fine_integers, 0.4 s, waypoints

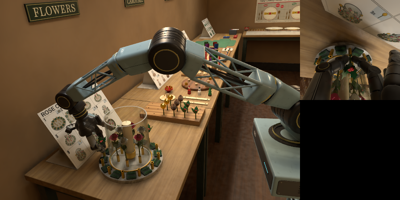R 830 9 77, -30 -13 -94, 22 -97 6, 4, tips 0 -14 176, 30 116 165, 0 13 179, -30 116 163. Camera 377 817 692, 23 -88 -41, -97 -22 -7
83035,909,7708,29884,3104,-4848,420,0,-1441,17639,3034,11584,16452,0,1309,17869,-3034,11616,16325

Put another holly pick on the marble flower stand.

84365,1072,9013,30455,3294,-4730,1509,0,-2196,17641,3034,11917,16138,0,1949,17870,-3034,11950,16168
